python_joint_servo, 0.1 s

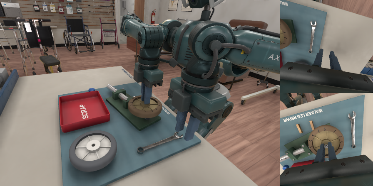R joints 102 -13 -94 68 -77 88 -99, 409 155 108, 0 0 -100, 1 100 0, 12. L joints 111 71 -100 106 99 -97 35, 418 358 135, 0 0 -100, 0 100 0, 22. Torso joints 265. Base. Camera 649 541 382, -42 -76 -48, -89 46 5
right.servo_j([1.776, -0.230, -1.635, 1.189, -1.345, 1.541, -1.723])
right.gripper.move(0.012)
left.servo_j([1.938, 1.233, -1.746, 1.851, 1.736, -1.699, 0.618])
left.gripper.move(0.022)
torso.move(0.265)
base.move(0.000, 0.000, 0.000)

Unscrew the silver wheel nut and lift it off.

right.servo_j([1.754, -0.227, -1.610, 1.190, -1.377, 1.562, -2.203])
right.gripper.move(0.000)
left.servo_j([1.938, 1.232, -1.747, 1.851, 1.737, -1.699, 0.619])
